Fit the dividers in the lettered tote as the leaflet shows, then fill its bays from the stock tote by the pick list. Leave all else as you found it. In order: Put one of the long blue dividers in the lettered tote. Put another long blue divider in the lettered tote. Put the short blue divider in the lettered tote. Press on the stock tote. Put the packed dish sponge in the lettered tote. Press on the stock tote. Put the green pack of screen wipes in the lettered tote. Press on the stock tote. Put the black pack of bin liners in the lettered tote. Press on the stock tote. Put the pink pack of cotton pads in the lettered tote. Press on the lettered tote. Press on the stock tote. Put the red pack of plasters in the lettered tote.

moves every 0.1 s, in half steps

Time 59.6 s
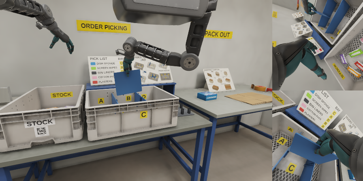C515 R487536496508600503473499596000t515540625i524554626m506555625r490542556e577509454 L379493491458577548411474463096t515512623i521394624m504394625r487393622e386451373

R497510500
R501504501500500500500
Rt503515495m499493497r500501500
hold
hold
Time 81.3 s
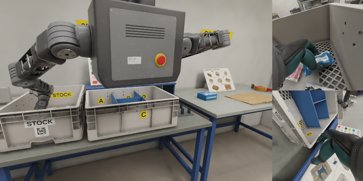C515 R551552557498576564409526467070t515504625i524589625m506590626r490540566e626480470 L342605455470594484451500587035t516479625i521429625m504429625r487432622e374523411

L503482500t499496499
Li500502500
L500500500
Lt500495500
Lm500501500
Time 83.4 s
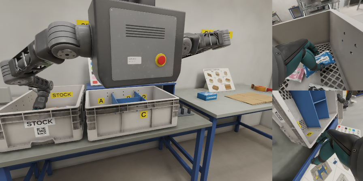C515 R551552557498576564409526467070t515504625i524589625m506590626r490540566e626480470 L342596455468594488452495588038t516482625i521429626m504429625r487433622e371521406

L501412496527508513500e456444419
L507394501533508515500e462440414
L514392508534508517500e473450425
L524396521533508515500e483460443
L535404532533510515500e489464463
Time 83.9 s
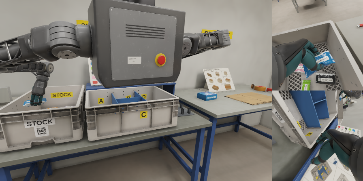C515 R551552557498576564409526467070t515504625i524589625m506590626r490540566e626480470 L346569458455587518462463585038t516482625i521429626m504429625r487433622e363508387

L545414545533510513500
L555426555531510508500
L565440562531510506500
L574454565531510503500
L581468566531510503500
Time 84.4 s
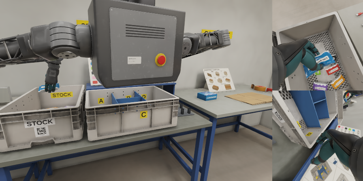C515 R551552557499576564409526467070t515504625i524589625m506590626r490540566e626480470 L362552474452575546473437573038t516482625i521429626m504429625r487433622e362504386

L586478566531510503500
L591490562533510501500
L593498559533512501500
L596500554527514496500
L598500549520514486500
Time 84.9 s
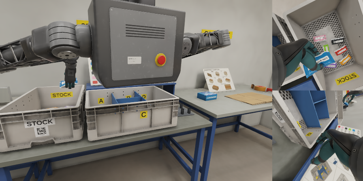C515 R551552557499576564409526467070t515504625i524589625m506590626r490540566e626480470 L387549491458560569479420556038t516482625i521429626m504429625r487433622e364508395

L599500542516514479500e511514537
L602500537513516476500e513510538
L603500530510518476500e514516534
L606502524508518475500
L608500517506516475500
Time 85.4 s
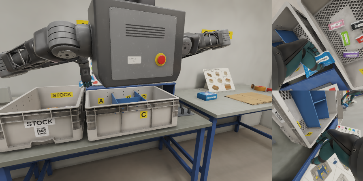C515 R551552557499576565409526467070t515504625i524589625m506590626r490540566e626479470 L412549499479559578471420552038t516482625i521429626m504429625r487433622e368513405

L607498508500514475500
L609498501487512479500
L610498497477510483500
L610496491472510486500
L609496484470510484500
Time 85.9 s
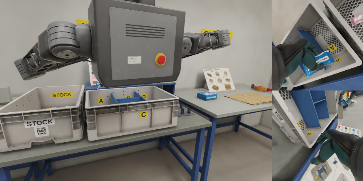C515 R551552557499576565409526467070t515504625i524589625m506590626r490540566e626480470 L445549498500573569463436567038t516482625i521429626m504429625r487433622e377518420

L607498477470508484500
L606502473472508489500
L605510466473506493500
L603520462475504497500
L599532457473502504500
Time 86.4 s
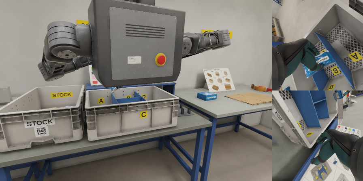C515 R551552557499576564409526467070t515504625i524589625m506590626r490540566e626480470 L470552490509586550463456582038t516482625i521429626m504429625r487433622e392522436

L593542457475502509500
L583556459475502511500
L575570462475500511500
L561584467473500513500
L548596474475502514500e562528514
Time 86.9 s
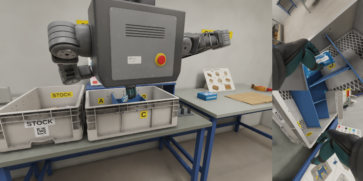C515 R551552557499576564409526467070t515504625i524589625m506590626r490540566e626480470 L491569479500596528467473590038t516482625i521429626m504429625r487433622e411528445

L532604482480502511500e550530504
L520610489487500504500e538534493
L508612494493500501500
L501610499
L501602499
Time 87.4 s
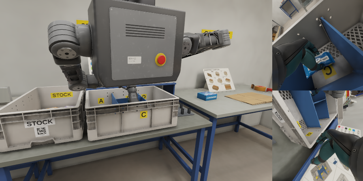C515 R551552557499576565409526467070t515504625i524589625m506590626r490540566e626480470 L496600476494598517469482593038t516482625i521429626m504429625r487433622e421537444

L500588497
L499564499
L499540501i500501500r501502500
L500520500t499500500i500496500m500496500r501496501
Lt499509500i500487500m500486500r500484501
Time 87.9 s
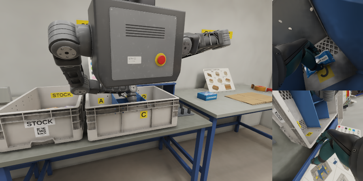C515 R551552557499576564409526467070t515504625i524589625m506590626r490540566e626480470 L495613476494598517469482593040t516483625i521428626m504428626r487432623e425542441

L500500500t499514500i500482500m500482500r500477499
Lt500513499i500484499m500485499r500481498
Li500492499
Lt500503500m500497500
hold
Lr500501500
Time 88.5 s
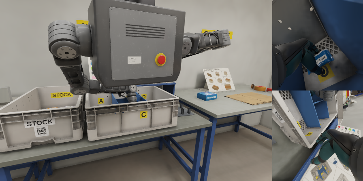C515 R551552557499576564409526467070t515504625i524589625m506590626r490540566e626480470 L495613476494598518469482593074t515498625i521409625m504409625r487408621e425542441

Lr500501500
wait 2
L500484500t500502500i500498501m500498500r500498500
L500466500
L499436501503498500500i500499500
L500410500504496496500
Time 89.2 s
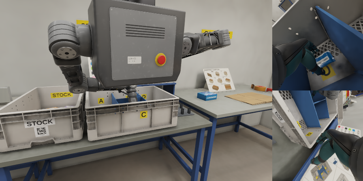C515 R551552557499576564409526467070t515504625i524589625m506590626r490540566e626480470 L496606476494598518469481593078t515500625i521407626m504407625r487406621e422540442

L497398500511492489500e449474503
L496398499518488482500
L492402500525486477500
L489406503527484476500
L482410510525484474500
